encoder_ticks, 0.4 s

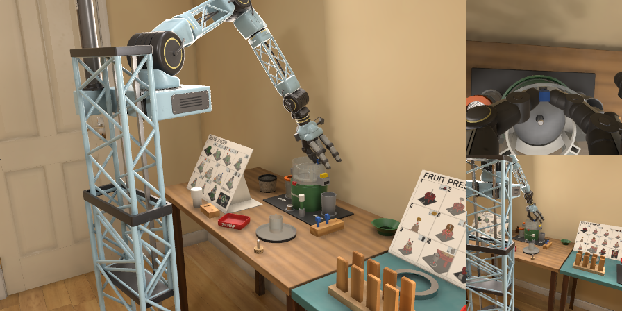R joints -19 65 -29 103 100 13 13, 769 -81 208, 30 -17 -94, -22 -97 10, 8, tips 0 -17 175, 30 96 176, 0 14 178, -30 95 177. Torso joints 846. Camera -668 -1169 707, 64 73 -25, 74 -67 -5
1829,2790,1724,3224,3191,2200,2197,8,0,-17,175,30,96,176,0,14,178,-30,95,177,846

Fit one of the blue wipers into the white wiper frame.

1829,2791,1724,3224,3191,2200,2197,11,0,-19,175,30,95,176,0,17,177,-30,95,177,845
